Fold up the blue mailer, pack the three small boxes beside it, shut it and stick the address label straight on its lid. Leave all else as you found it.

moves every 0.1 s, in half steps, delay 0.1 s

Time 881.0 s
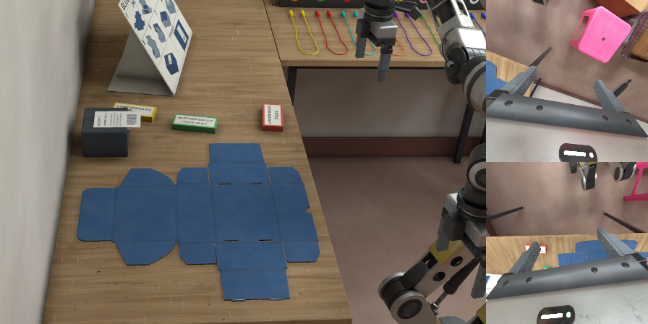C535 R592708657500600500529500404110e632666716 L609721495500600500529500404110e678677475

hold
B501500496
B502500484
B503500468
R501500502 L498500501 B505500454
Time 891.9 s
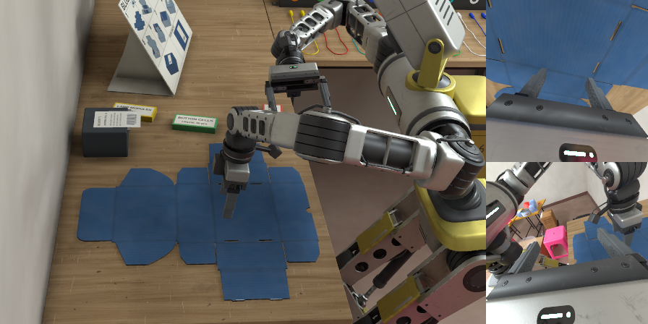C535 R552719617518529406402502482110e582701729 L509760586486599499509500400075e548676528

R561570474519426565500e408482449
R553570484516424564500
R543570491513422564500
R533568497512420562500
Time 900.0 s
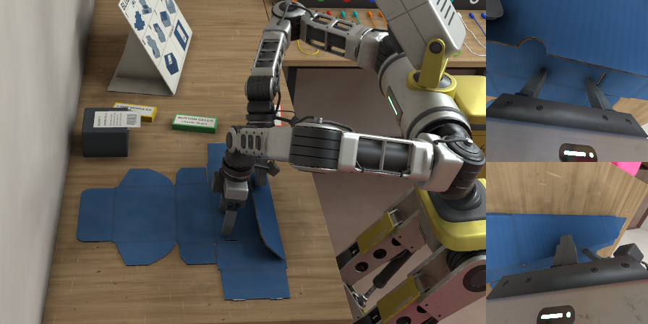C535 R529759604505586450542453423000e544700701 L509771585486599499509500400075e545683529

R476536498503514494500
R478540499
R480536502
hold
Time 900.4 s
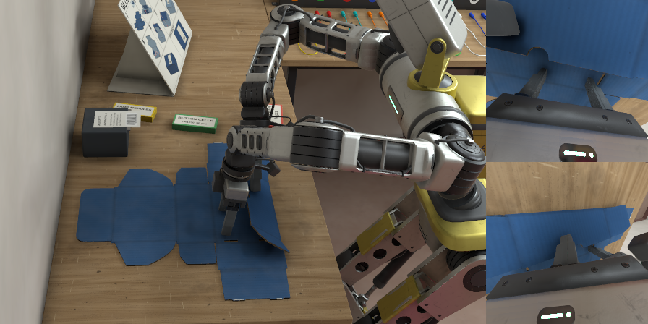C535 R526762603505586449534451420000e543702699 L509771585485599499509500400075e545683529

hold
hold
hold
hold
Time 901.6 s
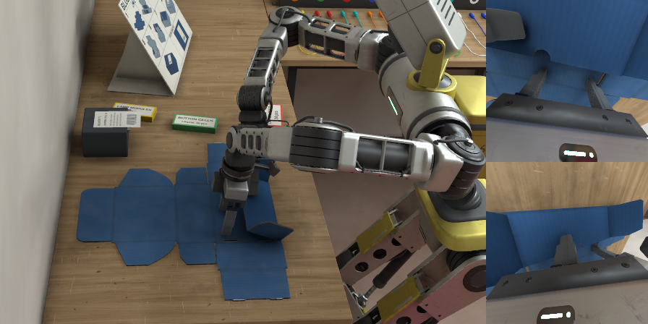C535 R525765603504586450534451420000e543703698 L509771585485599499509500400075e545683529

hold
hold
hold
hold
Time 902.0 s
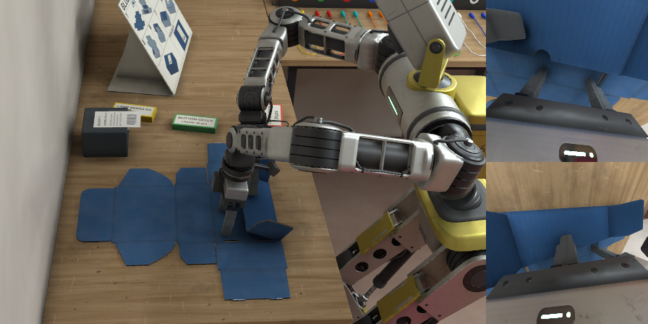C535 R525765603504586450534451419000e543703698 L509771585486599499509500400075e545683529

hold
hold
hold
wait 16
R499504503502504496500
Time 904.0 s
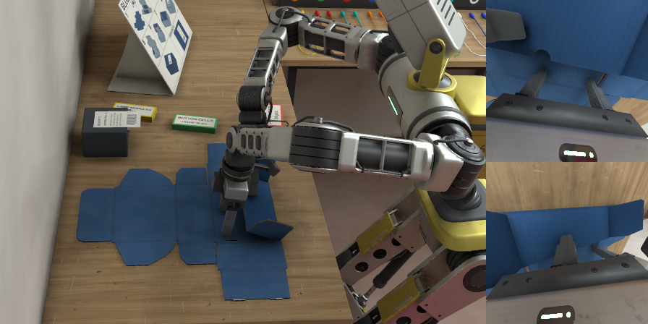C535 R525765603504586450534451419000e543703698 L509771585486599499509500400075e545683529

R509482504505512493500
R523460503510518490500e500462500
R539456503512522489500e500452496
R549462502512524489500e502460499 Le497504506
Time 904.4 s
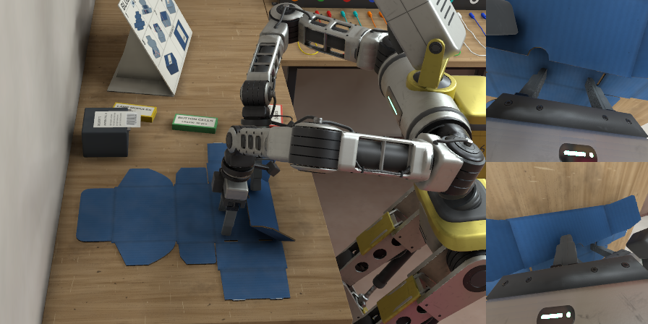C535 R528760604504588452525453416000e543699698 L509771585486599499509500400075e545683529

R558474504510522490500e503470501
R561488509508520491500
R553508532507514492500
R539522556504510495500
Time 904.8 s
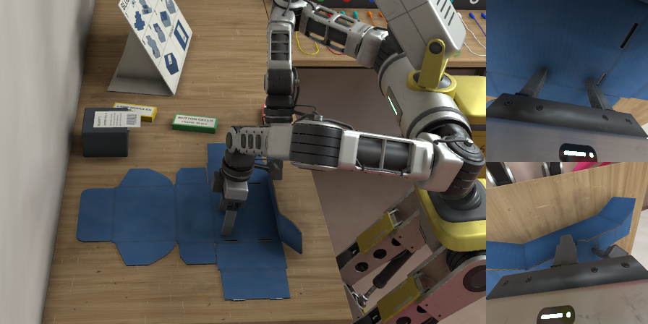C535 R540754605503591459507458409000e544692698 L509771585486599499509500400075e546682530

R523532572502508496500
R512538581504508495500
R509540585504510495500
R507536577504510495500
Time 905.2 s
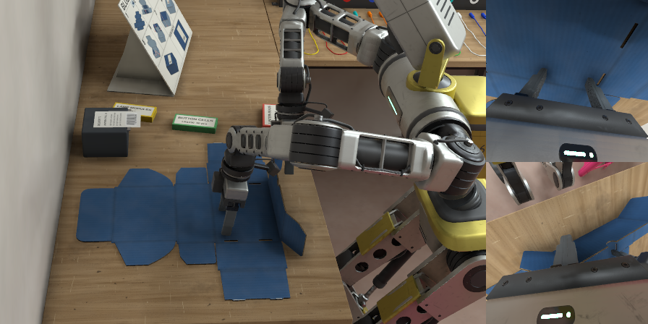C535 R546760620503592461499461408000e554696711 L509771585486599499509500400075e546682530

R502522545
hold
hold
R497502499
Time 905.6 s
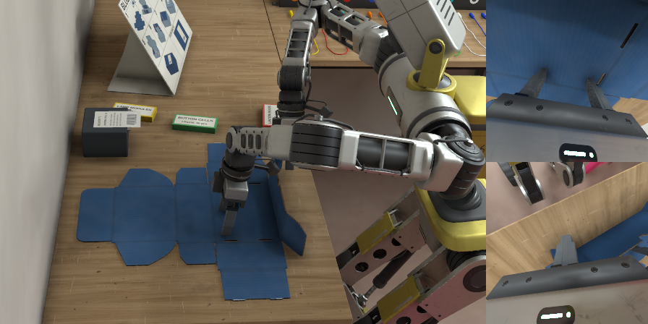C535 R548765630503593462494462408000e563699719 L509771585486599499509500400075e546682530

hold
hold
R498504501
hold
hold
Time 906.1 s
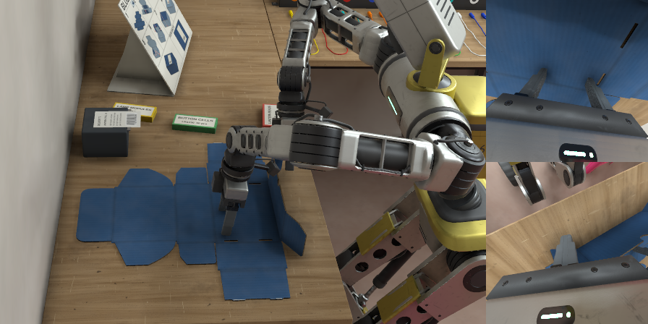C535 R548765630503593463494463407000e563699719 L509771585486599499509500400075e546682530

R496504500
R484514512e505496504
R470522524500498500500
R456514528
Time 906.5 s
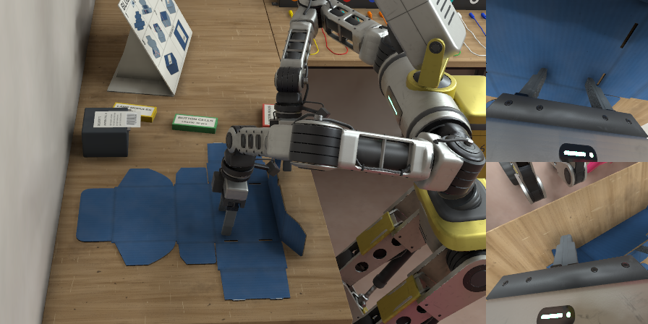C535 R545767632503593462494463407000e563699719 L509771585486599499509500400075e546682530

R448506525
R441502513
R439502498
R444502479
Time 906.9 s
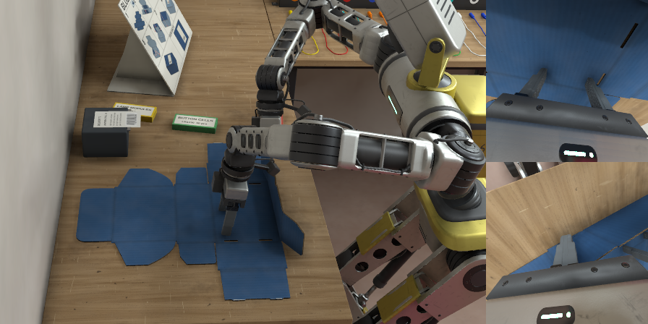C535 R534768636504593462495463407000e563699720 L509771585486599499509500400075e545682530

R450500464
R462500453
R477500444e454496452
R494502441e460492454
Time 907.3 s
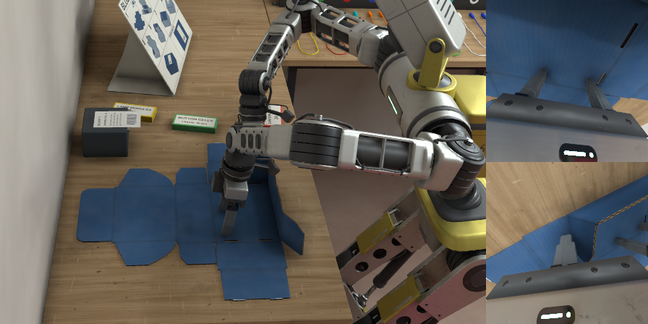C535 R525768628504593463495463407000e554699712 L509771585486599499509500400075e545682530

R507502440
R528500447
R539500459
R527502478
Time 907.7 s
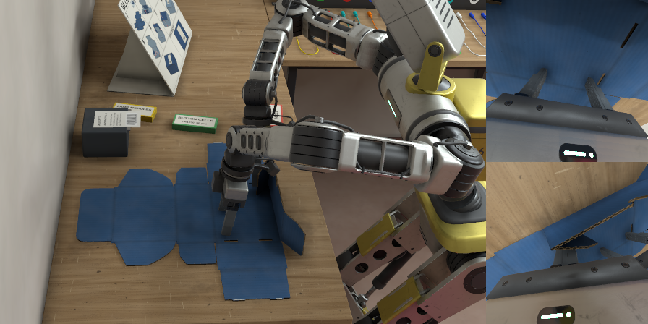C535 R529768616503593463495463407000e547698703 L509771585486599499509500400075e546682530

hold
hold
R494502506
R473502529
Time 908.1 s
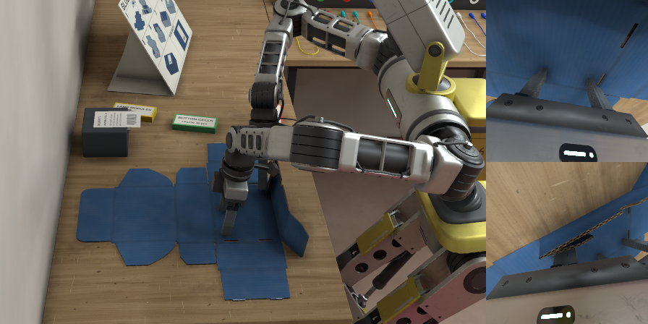C535 R531768614503593463495463407000e545697702 L509771585486599499509500400075e546682530

R455502558
R465502575502500499500
R479502576504498500500e535496542
R452500562515494503500
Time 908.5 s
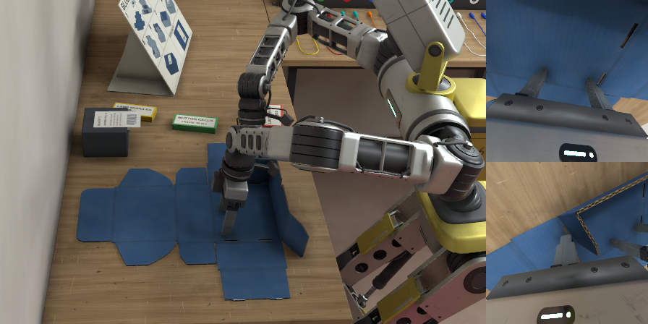C535 R524768627504593463495464407000e551699709 L509771585486599499509500400075e546682530

R415500541527490503500
R398502531532488504500
R395504530533488506500
R395516530533488506500
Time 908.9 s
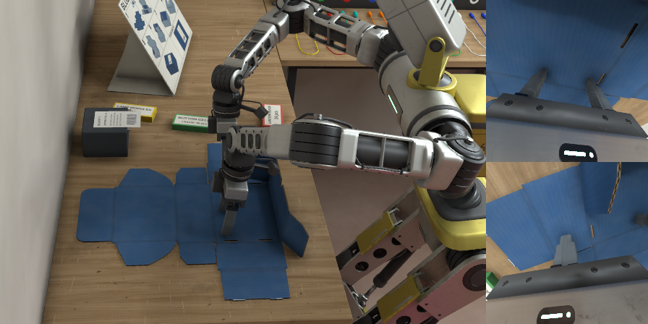C535 R507768637503598482503482402000e547696704 L509771585486599499509500400075e545681530

R405522527531490505500e458498427
R442516515518494503500
R477506504
hold
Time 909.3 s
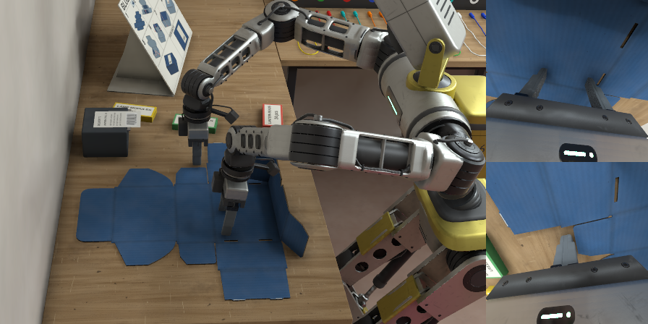C535 R491771641501600499510499400000e539696691 L509771585486599499509500400075e546682530

hold
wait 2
R498508501
R497512499
R499510489
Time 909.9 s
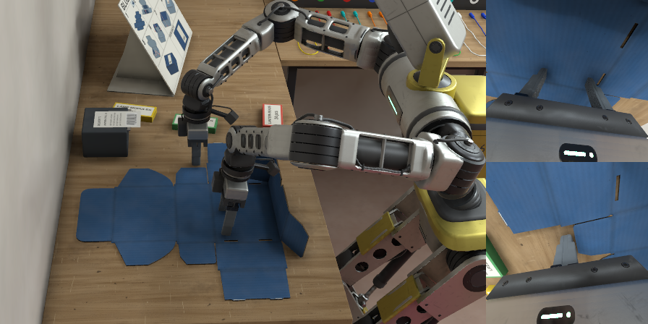C535 R491771641500600499510499400000e539696691 L509771585486599499509500400075e546682530

R501504481
R500496484
R500486491
R499476489
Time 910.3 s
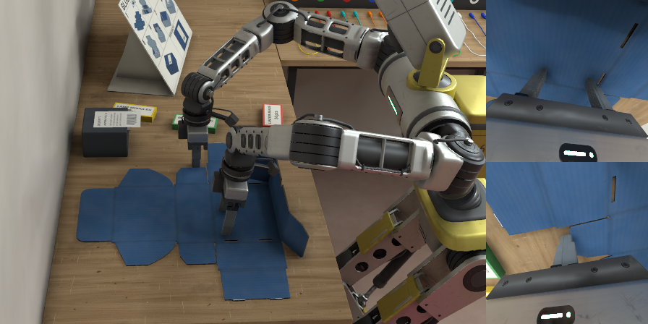C535 R491772640500600500509500400000e538696689 L509771585486599499509500400075e546682530

R499470487
R499468482
R499474482
R497494502
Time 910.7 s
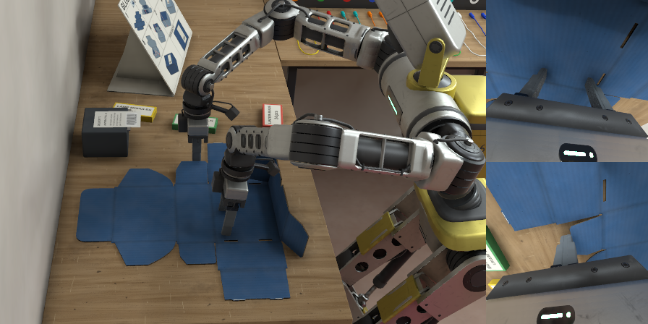C535 R491766638500600500509500400000e538693689 L509771585486599499509500400075e546682530

R495516524
R496536525
R497546511500500500500
R500534491
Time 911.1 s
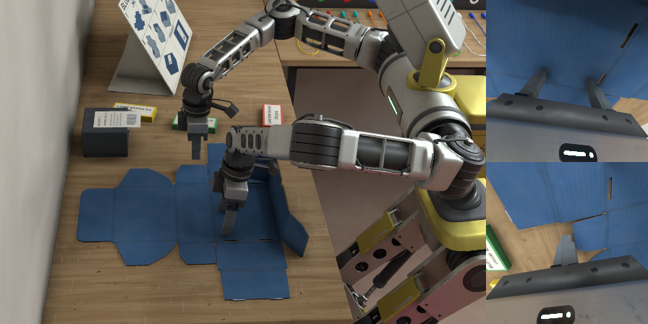C535 R491768641500600500510500400000e539695691 L509771585486599499509500400075e546682530

R500512479
R499486482
R498466485
R501456474e498470488
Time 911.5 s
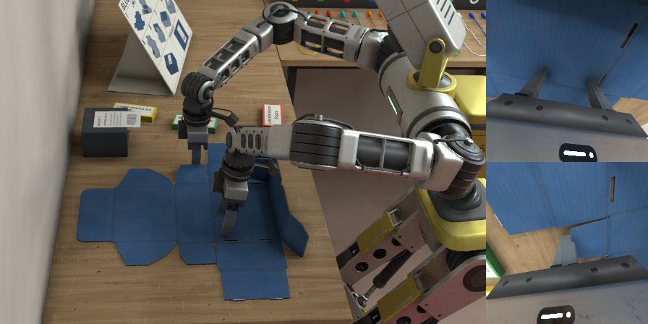C535 R491771639500600500509500400000e538696689 L509771585486599499509500400075e546682530

R501456462497500499500e497470483
R503462445488500500500e497484486
R505474433478500499500
R507494427472500495500
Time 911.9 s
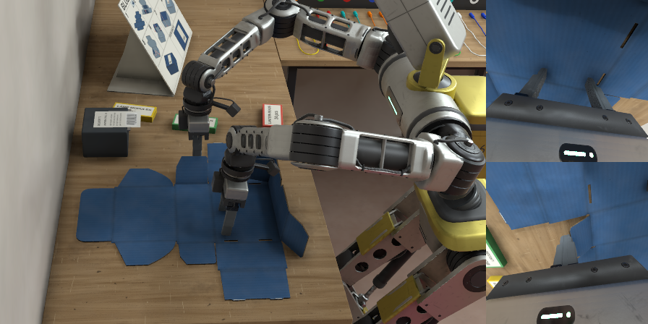C535 R491761633500600497509497400000e538691687 L509771585486599499509500400075e546682530

R503508434470500496500
R503520441468500497500
R503532445468500497500
R501542458476500498500
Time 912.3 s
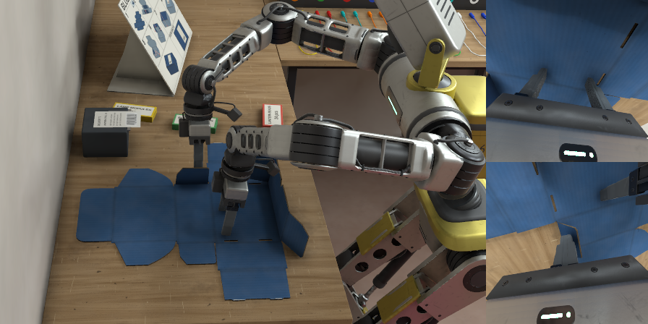C535 R493761618503597475509475404000e537696686 L509771585486599499509500400075e546682530

R501544469485500497500
R500530484492500498500
R498508497500500500500
R497478515510500501500
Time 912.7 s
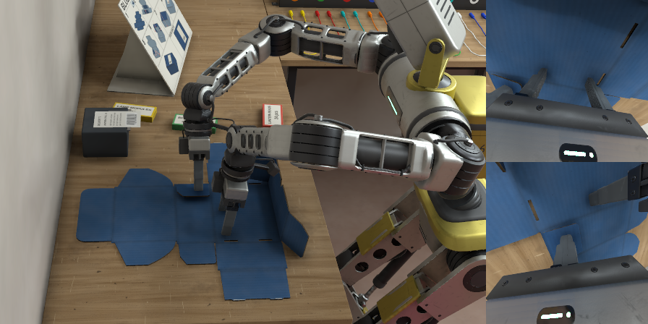C535 R494769611504593463509462408000e536703685 L509771585486599499509500400075e546682530

R495456535517500502500
R492458551526500501500
R496466558532500503540
R514460549528500509540
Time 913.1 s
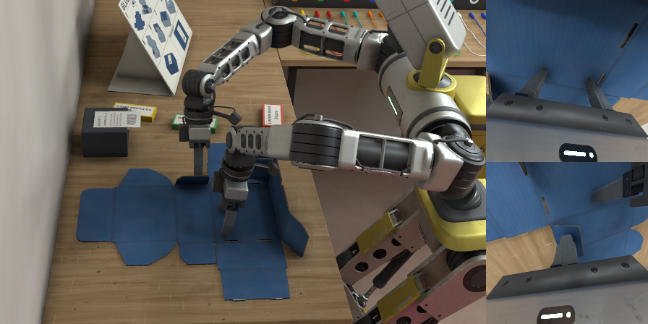C535 R493762617503597474509474404000e537697686 L509771585486599499509500400075e546682530

R536448535522502515540e520442528
R556446505520502519516e518434511
R561454481520502519500e510446494
R538474483513500511500e503470489
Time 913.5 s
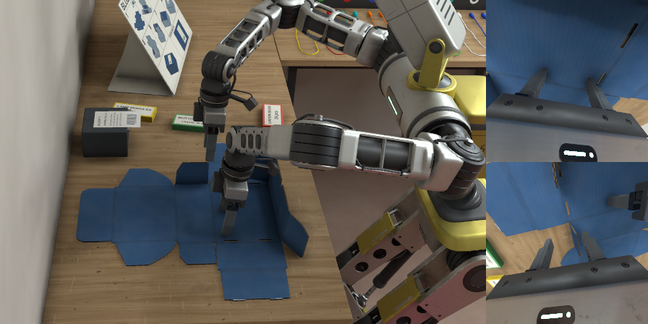C535 R501751624492599493510494401055e540685690 L509771585486599499509500400075e546682530

R512494493505500504500
R499502498
R497502499499500498500
hold
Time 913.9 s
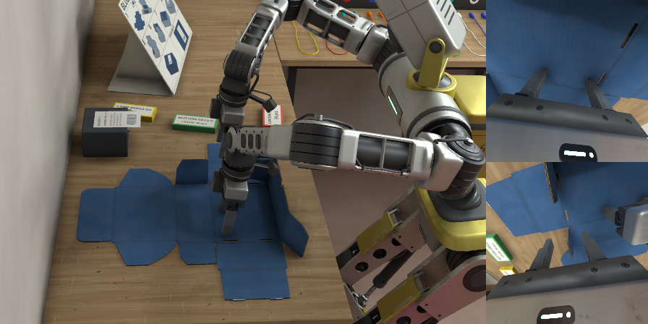C535 R506747622486599499509500400055e541680688 L509771585486599499509500400075e546682530

hold
hold
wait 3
R508534477 L513500490502500499500
R516568456 L525474479505500497467
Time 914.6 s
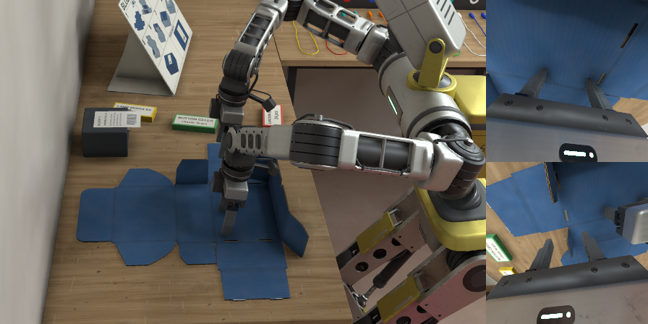C535 R506747622486599498510500400055e541681688 L509771585486599499509500400075e546682530

R520578447 L541450463509498495500
R522572450 L562438455512496493460
R518566460 L572434465514496492460
R513558470 L578430483515496489474
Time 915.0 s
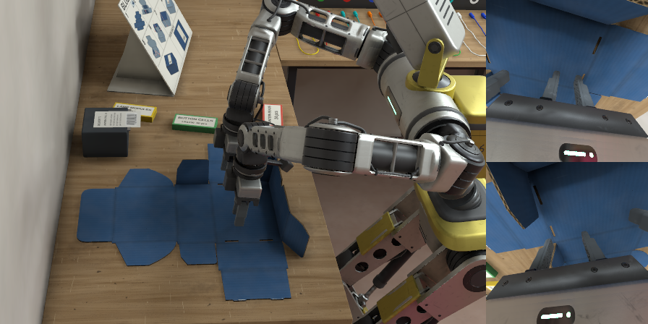C535 R510763612487599499509500400055e536687679 L518762578489599504511505401027e552676517

R507544484 L583430501515494489500
R502532496 L587438510517494490500e548474459
R500520500 L592464512521494493500
L592496507524492493500
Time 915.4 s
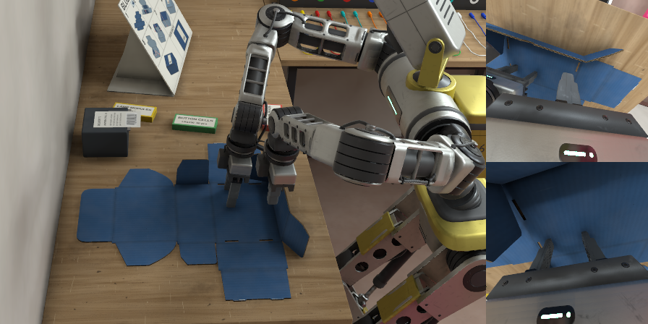C535 R512771608486599498509500400055e534692675 L536747577495599516516516403000e563669505

L569536488523492496500
L545568470520494498500
L524584457515496498500
L508584454512498498500e541586447
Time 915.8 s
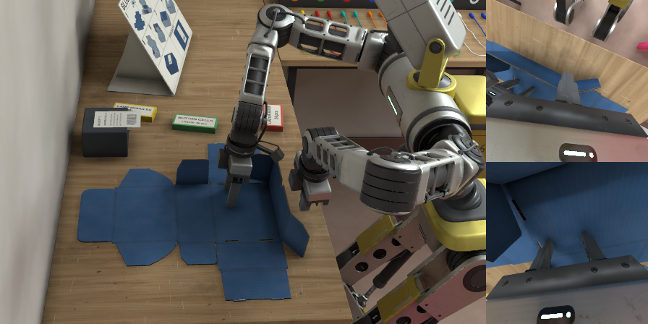C535 R512771608486599499509500400055e534692675 L552754574496595532521532408000e573677492

L501554469506498499500e531564462
L498518488e513522486
Le500500500
Re499504498 L497500499
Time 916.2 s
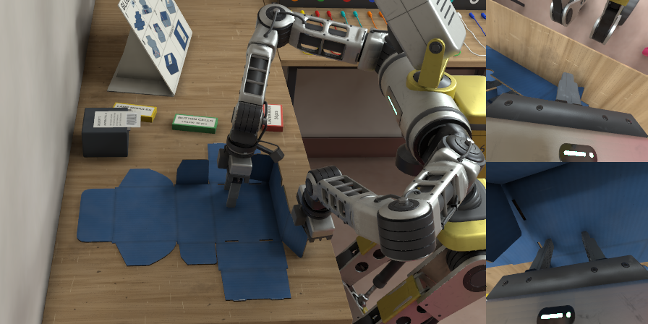C535 R512771608486599499509500400055e534692675 L554765568496593537523537410000e579689484

hold
hold
hold
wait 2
L496500500
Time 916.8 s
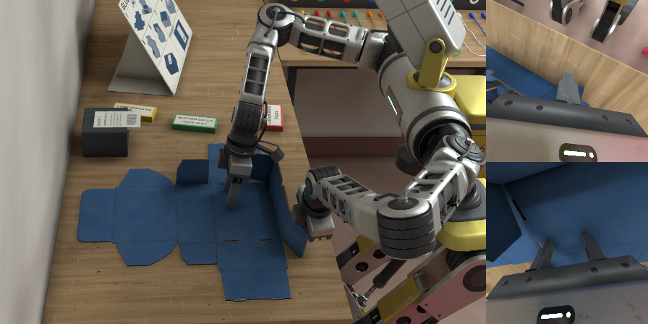C535 R512771608486599499509500400055e534692674 L553765568496593537523537410000e579689484

hold
hold
hold
L486514483e511518491
L472524468e521530484
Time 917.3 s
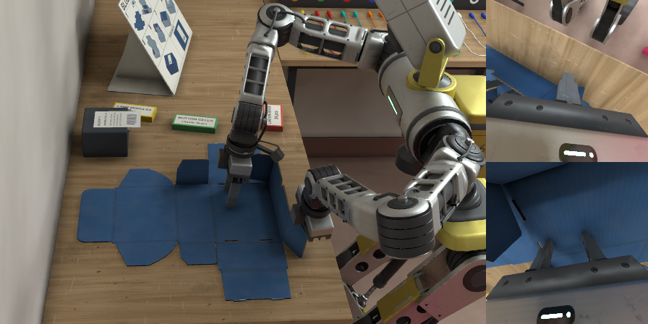C535 R512771608486599499509500400055e534692674 L553765568496593537523537410000e578689484

L456516463
L442506467
L434502485
L432502506
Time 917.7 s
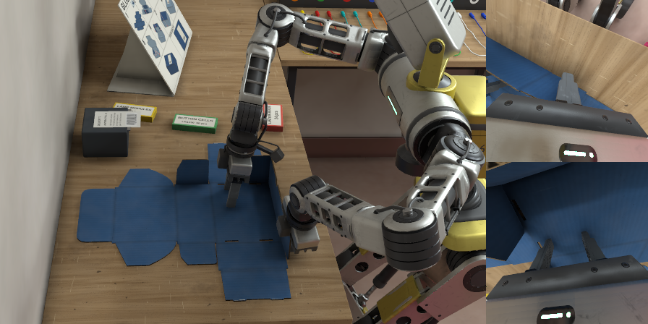C535 R512771608486599499509500400055e534692674 L544768561496593537523537410000e581693482

L438500529
L448500546
L468500560
L488502567e450490545
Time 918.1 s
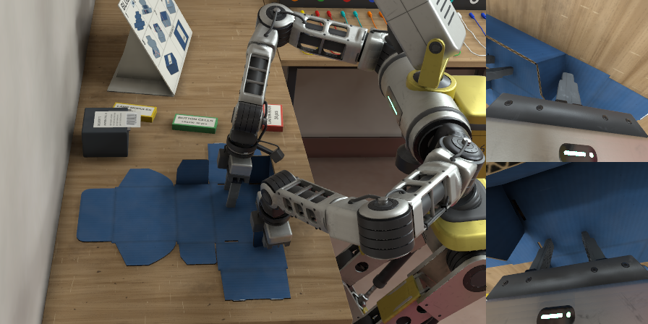C535 R512771608486599499509500400055e534692674 L531768566497593537523537410000e570693489

L512502565e460488539
L528500558e471492530
L523500533e485494518
L509502511
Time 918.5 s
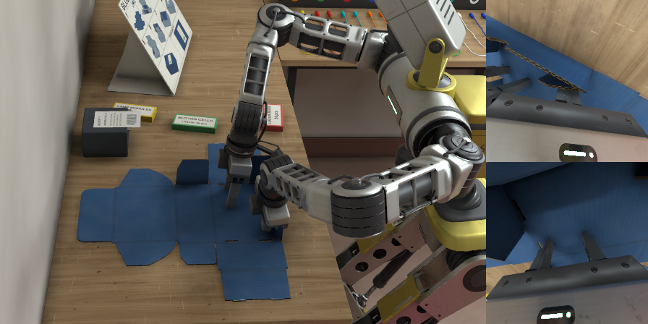C535 R512771608486599499509500400055e534692674 L533768580496593537523536410000e561691498

L500502500
L496502493
L479502468
L467502438
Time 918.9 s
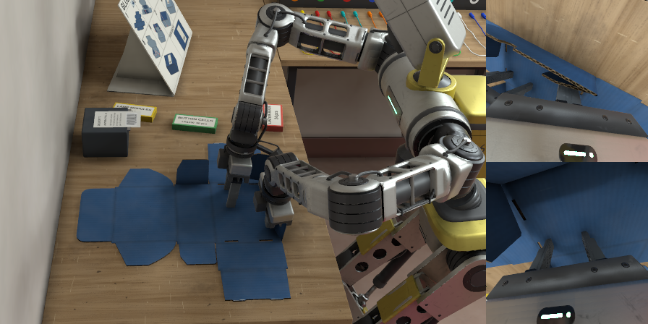C535 R512771608486599499509500400055e534692674 L534768581496593537523537410000e561690498

L486500423
L516496424
L547478450
L567462480e558484465
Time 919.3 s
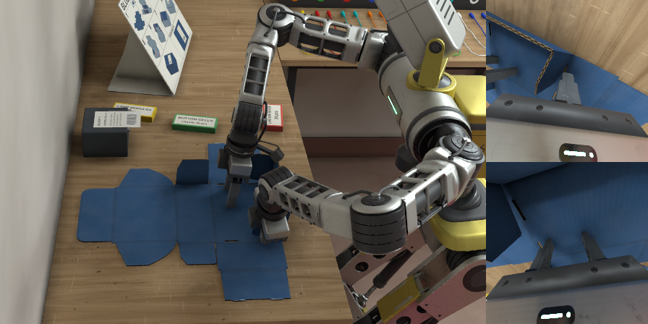C535 R512771608486599499509500400055e534692674 L532768566496593537523537410000e571692488

L562462508e532480484
L547474526e506484499
L538478534e492486507
L532480535e488486507
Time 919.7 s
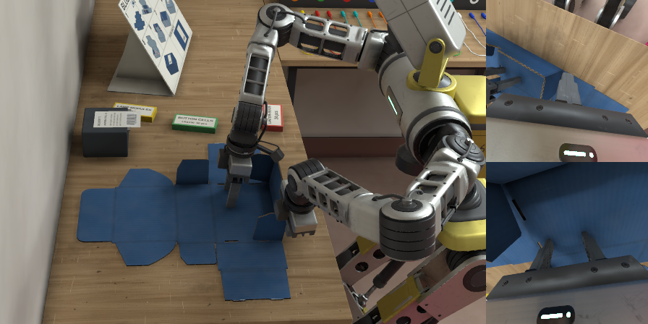C535 R512771608486599499509500400055e534692674 L545760566496593537523537410000e579689484

L506488535e471486521
L480498534e460488530
L467502535e458492531
L468502525e468496525
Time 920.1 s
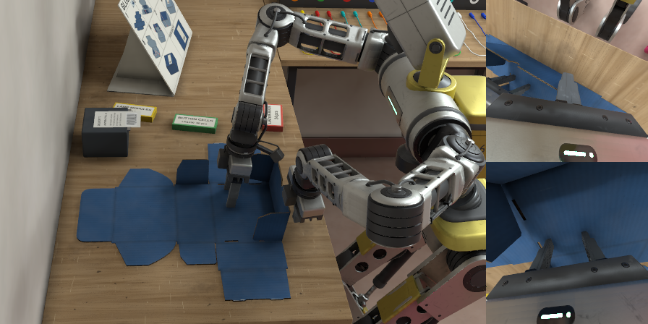C535 R512771608486599499509500400055e534692674 L547757574496593537523537410000e573686488

L484502477e518506483
L494502430e561514454
L470512427493504500500
L436522449484506500500
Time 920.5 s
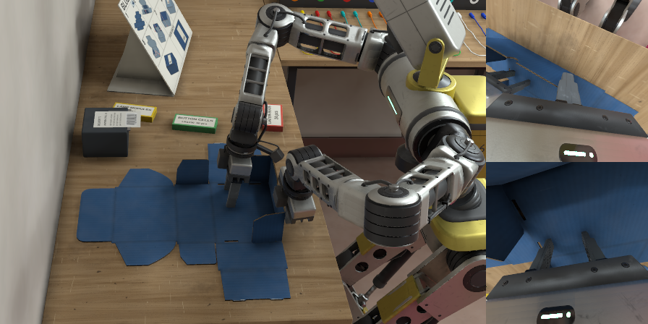C535 R512771608486599499509500400055e534692674 L544757569496593537523537410000e576687486

L418528462479508500500
L418528462478508499500
L418526462478506499500
L417526464479506500500e454500540
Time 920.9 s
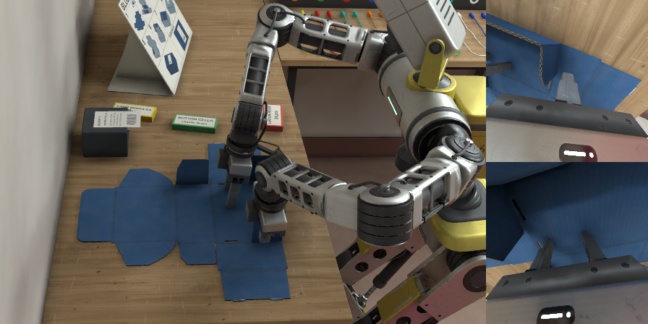C535 R512771608486599499509500400055e534692674 L528762559498597524518524405000e570688491

L417526464479508500500e454498545
L417526464479508500500
L417526464479506500500
L423526466482506501500
